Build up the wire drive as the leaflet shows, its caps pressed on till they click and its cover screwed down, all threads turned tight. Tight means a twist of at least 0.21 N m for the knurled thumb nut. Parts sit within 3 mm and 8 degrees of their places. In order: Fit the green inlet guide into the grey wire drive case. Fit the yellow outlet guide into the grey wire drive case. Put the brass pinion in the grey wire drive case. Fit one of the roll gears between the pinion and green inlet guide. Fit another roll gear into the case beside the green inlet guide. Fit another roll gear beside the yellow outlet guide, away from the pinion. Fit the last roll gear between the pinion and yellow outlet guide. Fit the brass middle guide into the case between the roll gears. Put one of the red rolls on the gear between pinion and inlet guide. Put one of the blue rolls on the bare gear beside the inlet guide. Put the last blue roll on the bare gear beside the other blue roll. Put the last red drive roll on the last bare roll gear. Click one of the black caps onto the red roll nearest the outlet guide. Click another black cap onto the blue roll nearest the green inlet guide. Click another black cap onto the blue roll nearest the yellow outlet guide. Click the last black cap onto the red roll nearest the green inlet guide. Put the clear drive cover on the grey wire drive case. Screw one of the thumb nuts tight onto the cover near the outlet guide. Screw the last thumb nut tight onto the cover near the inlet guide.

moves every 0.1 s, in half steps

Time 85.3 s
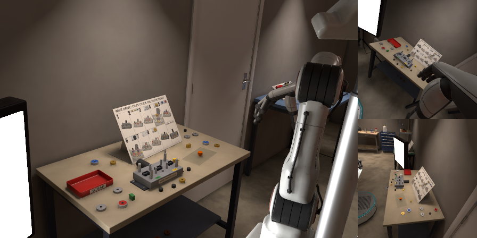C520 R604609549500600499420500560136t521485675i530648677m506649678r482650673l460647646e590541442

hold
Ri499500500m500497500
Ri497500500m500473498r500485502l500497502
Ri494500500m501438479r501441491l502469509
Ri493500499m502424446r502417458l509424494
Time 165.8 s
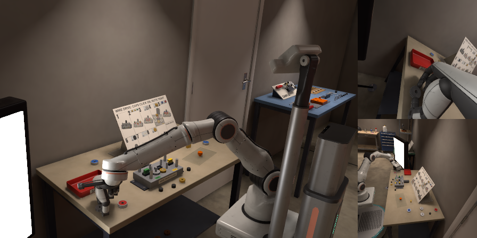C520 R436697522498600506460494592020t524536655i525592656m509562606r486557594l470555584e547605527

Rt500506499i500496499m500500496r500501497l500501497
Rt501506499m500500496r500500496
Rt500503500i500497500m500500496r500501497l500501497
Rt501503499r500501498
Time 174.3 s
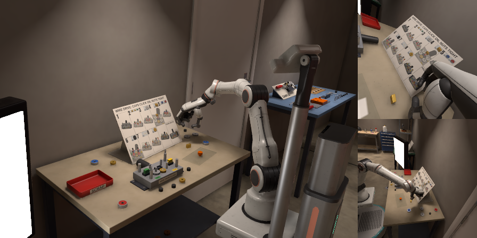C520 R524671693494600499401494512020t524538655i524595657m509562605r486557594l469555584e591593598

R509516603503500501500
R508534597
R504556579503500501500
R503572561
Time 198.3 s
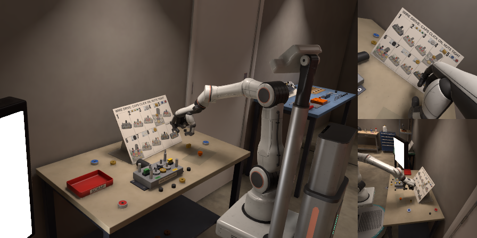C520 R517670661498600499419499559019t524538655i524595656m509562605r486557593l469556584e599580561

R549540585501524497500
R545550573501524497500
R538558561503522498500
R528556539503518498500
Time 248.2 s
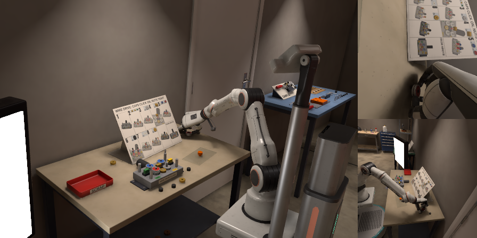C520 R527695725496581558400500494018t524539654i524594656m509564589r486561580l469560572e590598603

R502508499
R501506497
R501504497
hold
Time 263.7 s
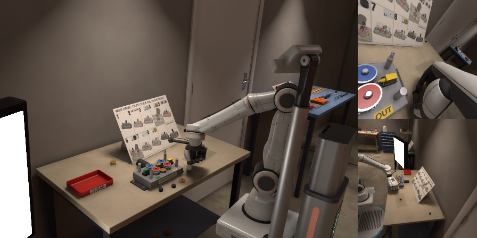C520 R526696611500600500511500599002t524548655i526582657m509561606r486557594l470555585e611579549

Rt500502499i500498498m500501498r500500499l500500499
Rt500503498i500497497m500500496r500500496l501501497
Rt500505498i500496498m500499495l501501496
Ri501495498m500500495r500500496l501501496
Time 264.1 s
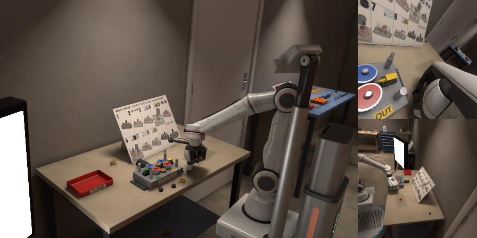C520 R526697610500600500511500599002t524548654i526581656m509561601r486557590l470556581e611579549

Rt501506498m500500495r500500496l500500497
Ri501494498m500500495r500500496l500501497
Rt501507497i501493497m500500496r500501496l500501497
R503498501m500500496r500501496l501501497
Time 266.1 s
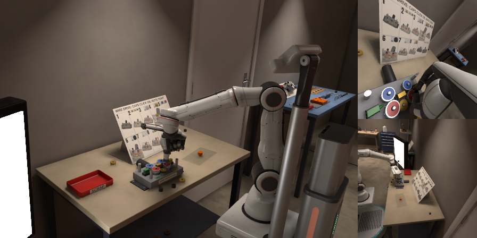C520 R498675593500600500515500599003t525548655i526581657m509564589r486561579l469560572e596579551

R503500501
Rt499505498i501495497
Rt499504498i501496498m500500501r500500501
R504502502l501499501
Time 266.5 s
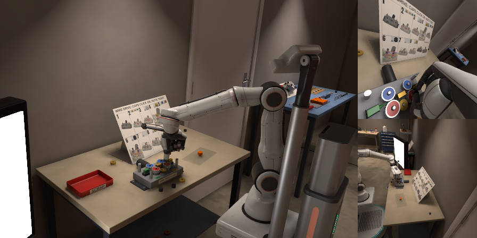C520 R498675593500600500514500599004t524548655i526581657m509564590r486561580l469560572e596579551

R505506501501498502500i501495498
R503508501
R503508501
R501510502
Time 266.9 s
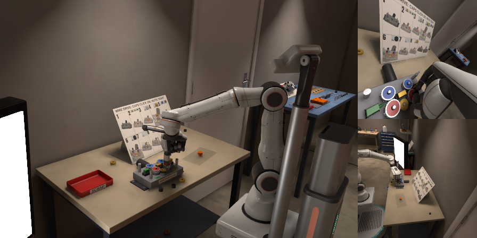C520 R499677593499600500514500599004t524548655i526581657m509564590r486561581l469559573e597579551

R503510501
R503508501
R503508501
R500512500
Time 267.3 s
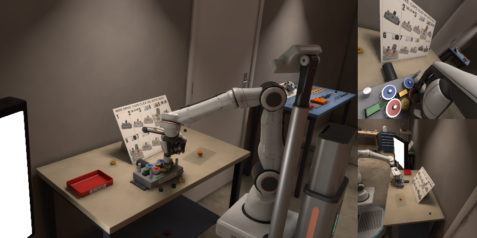C520 R499680594499600500514500599004t524548655i526581657m509564590r486561581l469559573e596579551

R502514499
R503516501t501506498i501495497
R502516499t501507498i501494497m500500499r499500499
R502516499i501493497l500501499
Rt501508498i501492497r500501499
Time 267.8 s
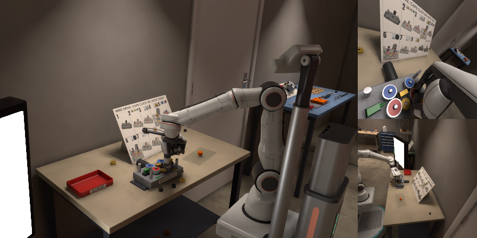C520 R498680594499600500513500599004t524548653i526582656m509564589r485560580l469559573e596579551

R503508501t502509498i502491497r500501499
R503500501t502510498i502490497
R503494501i502490496
R502492499
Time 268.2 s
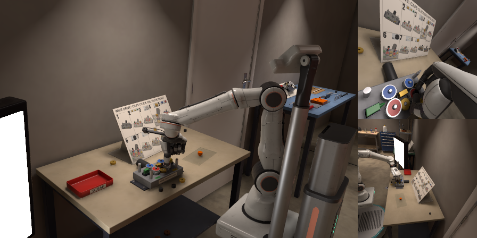C520 R499680594499600500513500599003t525548655i526581657m509564589r486561580l469560572e596579551

hold
R501494502
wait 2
Rt500505497i500495497
Rt500500499i500501500
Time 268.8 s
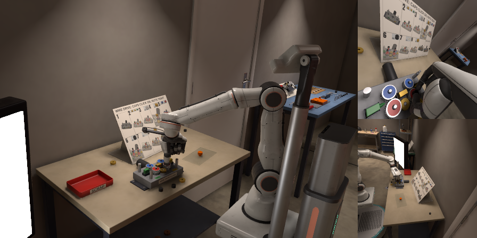C520 R499680594499600500513500599003t524548655i526581657m509564589r486561580l469560572e596579551

Rt500499500
Rt500498500i500502500
Rt500497500i500503500
Rt500494500i499508500m500499505r500499502l500499502
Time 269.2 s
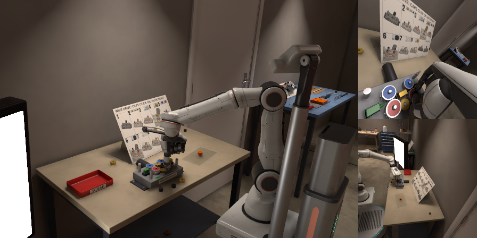C520 R499679594499600500513500599007t524546655i526584657m509564589r486561580l469560572e596579551

Rt500496500m500498510r500500505l501497507
Ri499505499m500497511r500498505l502496506
Rt500500499m499500509r500497509l501498507
R502498499m499500506l500500504
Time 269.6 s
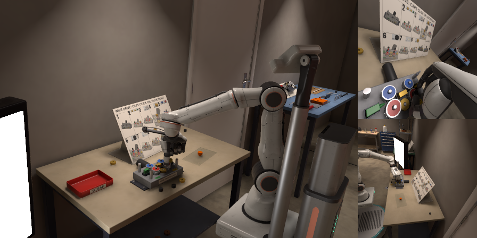C520 R499679594499600500514500599012t524542655i525590657m509561601r486559586l470556579e596579551

R503490498t500501500r500501505l500501504
R504478495500502500500m500500502r500500503l501500502
R510476481500508500500l501500502
R517488453499516498500i500499500m500501501r500499502l501499501
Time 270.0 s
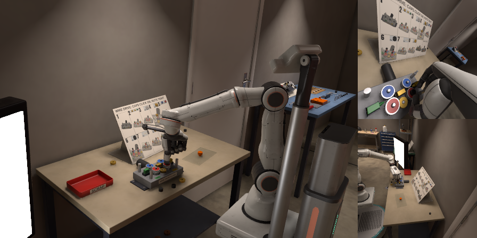C520 R500675590499600500518500598012t524543655i525591657m509561604r486558593l470556584e597579551

R519500429499524498500l500499501
R513508411499530498500
R502514404499532498500
R486522409497532499500
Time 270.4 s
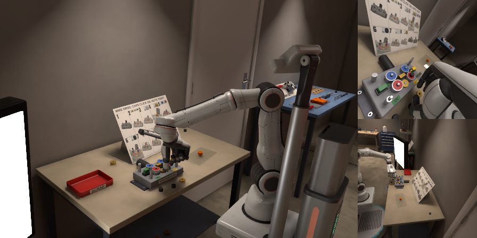C520 R502677574499600501536499593012t524543655i525591657m509562605r486557593l469555584e592580550

R474532416496530498500
R465542428496528498500
R467546447497526499500
R477546469496520500500
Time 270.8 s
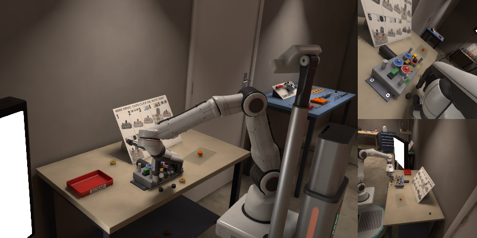C520 R494686558500600502557499582012t524543655i525590657m509562605r486557593l469555584e576584545

R490534487496512500500
R498516497
R502500499498502501500
hold
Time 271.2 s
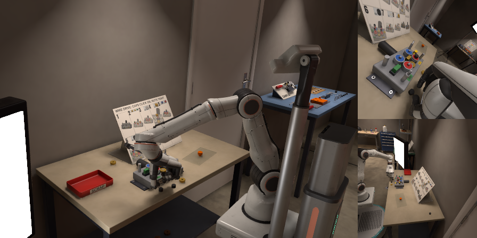C520 R493689557500600501560500580012t524543655i525590657m509562605r486557593l469555584e571586544

hold
R504516511
R505532520
R505530516
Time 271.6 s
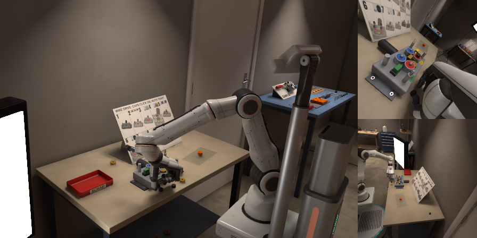C520 R494694559500600500560500580012t524543655i525590657m509562605r486557593l469555584e571586545

R503518505
R503512501
R501510502
R501506502
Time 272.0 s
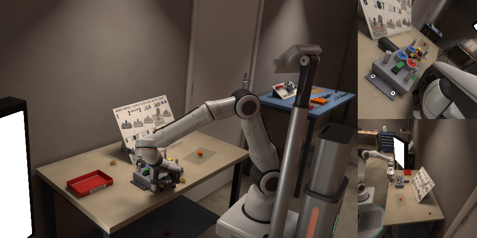C520 R494696560500600500560500580012t524543655i525590657m509562605r486557593l469555584e569587545

hold
hold
hold
Rt500505500i500495500
hold
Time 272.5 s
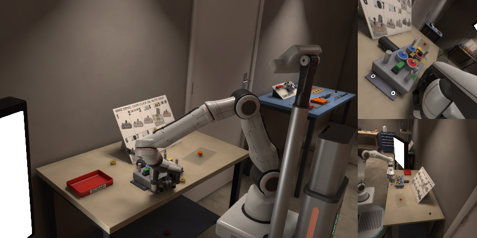C520 R494697560500600500560500580008t524546655i525588657m509562605r486557593l469555584e569587545

Ri501495500
Rt500503500i501494500
hold
Rt500503500i500494500
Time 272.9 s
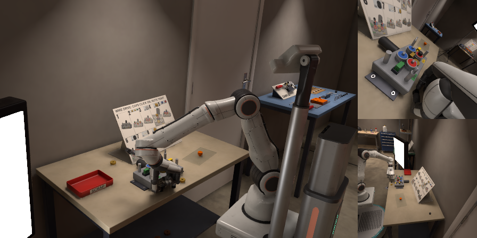C520 R494697560500600500560500580003t524549655i526583657m509562605r486557593l469555584e569587545

Rt500500499i500498499
Rt500502497i500497497m500500498r500500498l501501498
Rm500500495r500500496l501501496
Rt501504498i501496498r500500496
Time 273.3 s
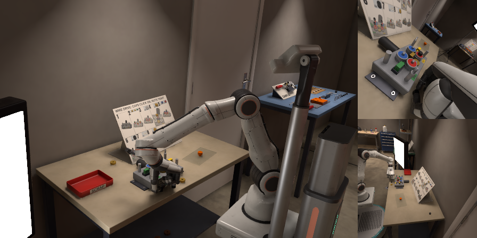C520 R494697560500600500560500580003t524548654i526582656m509562603r486557591l470556582e569587545

Rt501505499i501496499m500500495r500500496l501501496
Rt501506499i501495499m500500496r500500496l501501497
Ri501494498m500500496r500501496l500501497
R503494501t501506498m500500496r500501496l500501497
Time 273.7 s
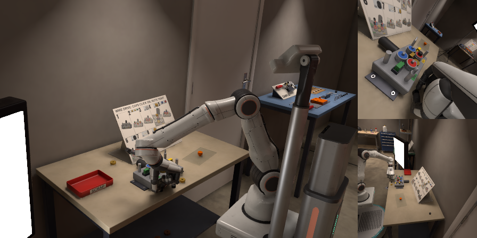C520 R494696560500600500560500580002t524549655i526582657m509562596r486558586l470557577e569587545

R503484501i501493497m500500496r500501496l500501497
R502470503500496500500t501507497m500500496r499501496l500501497
R502460508500488500500m500501496r499501497l500501497
R503450517500474500500
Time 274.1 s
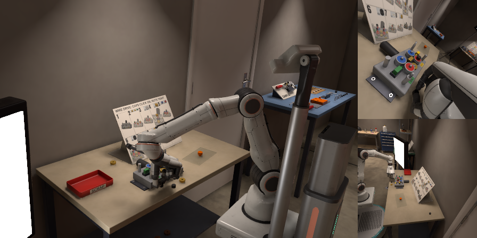C520 R494690561500600500555500584002t524549655i526582657m509563591r486559581l469559573e573585545

R505440532500460500500m500502498r500502498
R502436547501452502500
R497442559501450502500
R484452567501458502500
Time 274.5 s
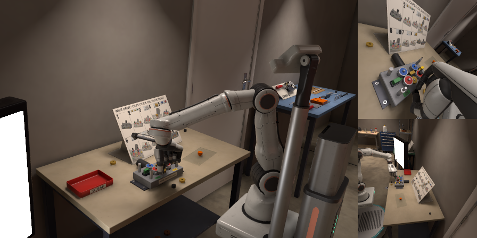C520 R494679569500600499527501596003t524549655i526582657m509564589r486560580l469559573e587581548

R465460576503474501500
R450472573503488501500
R442488559
R447502540
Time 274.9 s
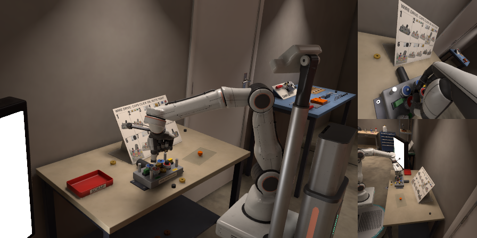C520 R483673585500600499514501599003t524549655i526582657m509564589r486560580l469559573e584581551

R464516521
R480518509
hold
hold
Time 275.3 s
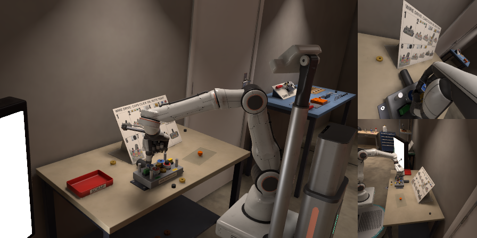C520 R479675587500600500514500599003t524549655i526582657m509564589r486560580l469559573e578583551

R503498501
hold
R503502501t501509496i501492496
R504506500t501510496
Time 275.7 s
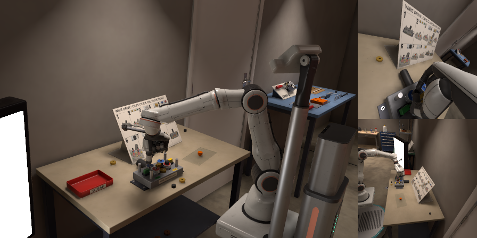C520 R479676587500600500514500599003t524549655i526582657m509564589r486560580l469559573e579583551

R506508499i502491496
R504508500
R503508501
R503508501
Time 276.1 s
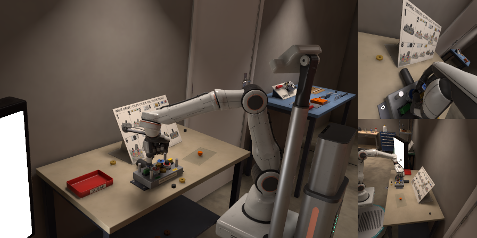C520 R479678587499600500514500599003t524549655i526582658m509564589r486560580l469559573e578583551

R503508501
R503508501
R501510502
R501512502
